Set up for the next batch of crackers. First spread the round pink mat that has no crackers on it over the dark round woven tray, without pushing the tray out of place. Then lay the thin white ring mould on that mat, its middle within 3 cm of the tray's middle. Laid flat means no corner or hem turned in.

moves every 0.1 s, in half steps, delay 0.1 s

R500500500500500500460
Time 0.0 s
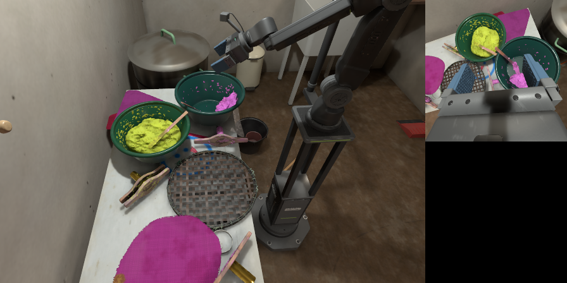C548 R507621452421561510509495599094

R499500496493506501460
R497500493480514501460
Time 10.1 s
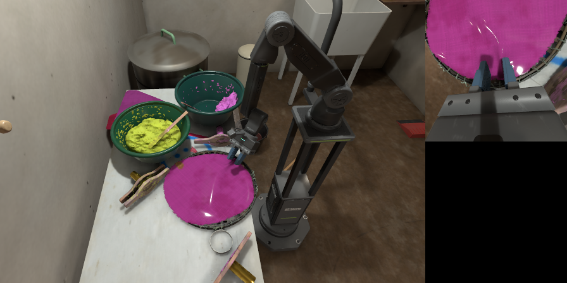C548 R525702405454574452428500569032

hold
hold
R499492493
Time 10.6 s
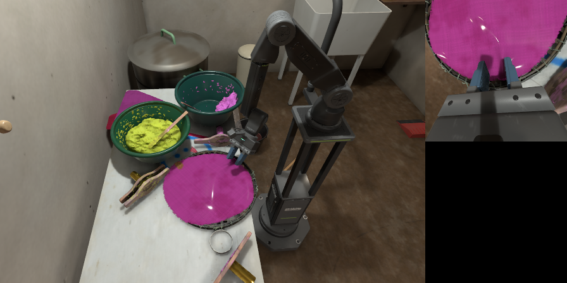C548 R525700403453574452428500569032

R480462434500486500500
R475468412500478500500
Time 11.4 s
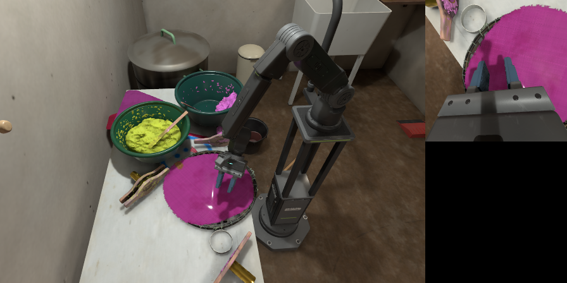C548 R513693363477574436406500534032

R472498402499468498500
R476498416498472501500
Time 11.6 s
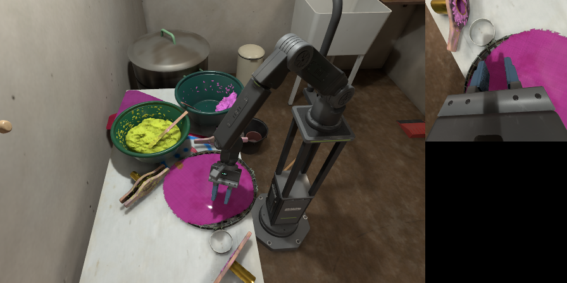C548 R510693352485573434403501522032

R483500437498478501500
R488500463500486500500
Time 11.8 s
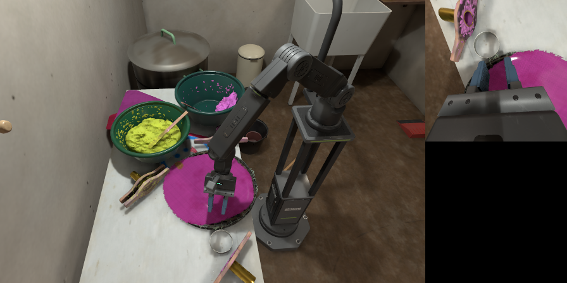C548 R508693345491573432401500514032

R495500484
hold
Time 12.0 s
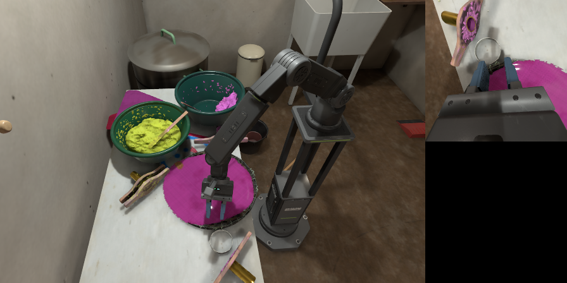C548 R507693343493573432401500511032

hold
hold
R495502481
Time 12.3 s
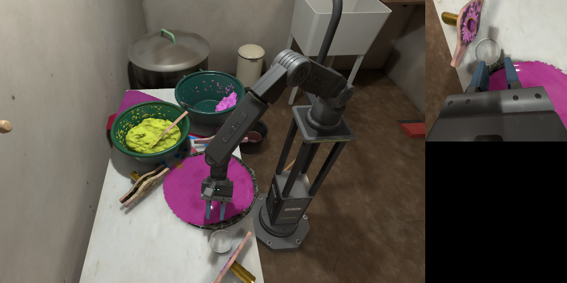C548 R507693343493573432401500511032

R489508460503500500500
R485520440507500499500
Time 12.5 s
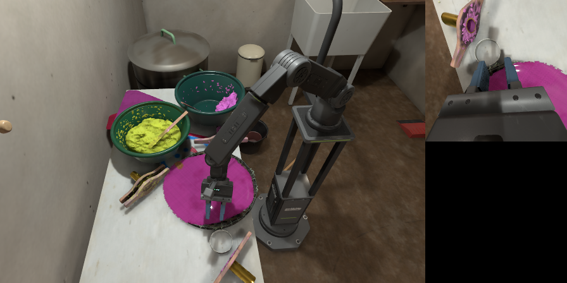C548 R507693340492573432401500511032

R483528434507500499500
R487540449
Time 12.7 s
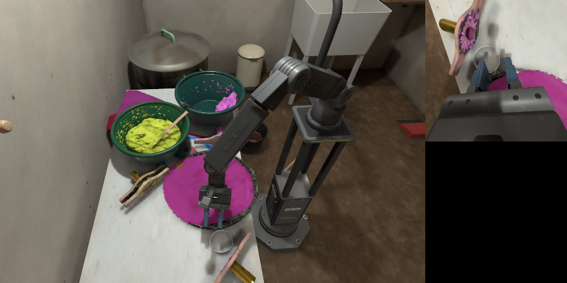C548 R505696334493575435401500511032

R493550469503500500500
R497552487
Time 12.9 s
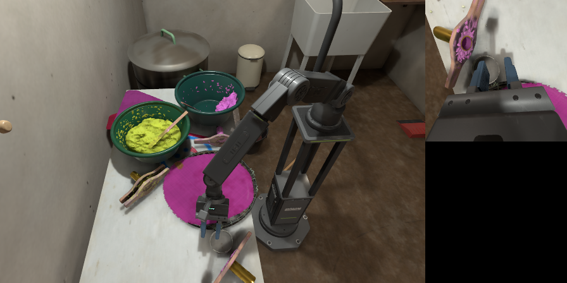C548 R503701329493576436401500511032

R499544496
R498526501
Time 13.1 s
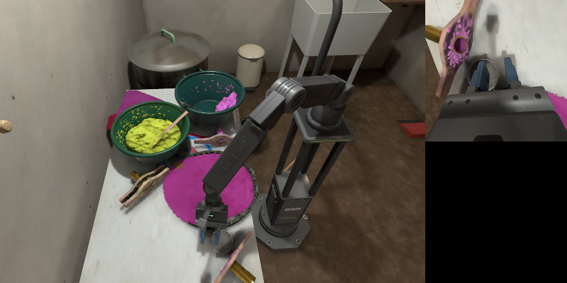C548 R503706328493577436401500511032

hold
hold
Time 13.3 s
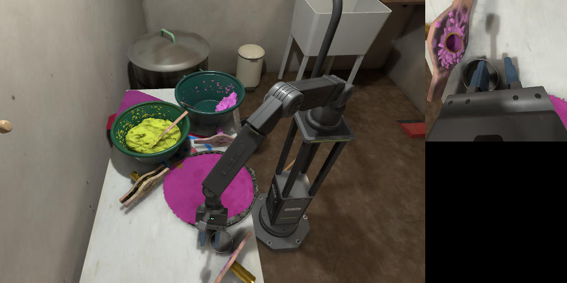C548 R503708328493577436401500511032

R500500500500500500468
hold
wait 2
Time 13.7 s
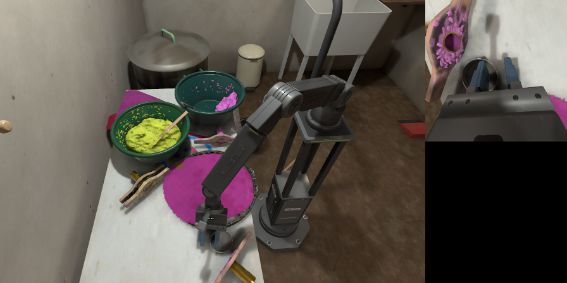C548 R503708328493577436401500511032

hold
hold
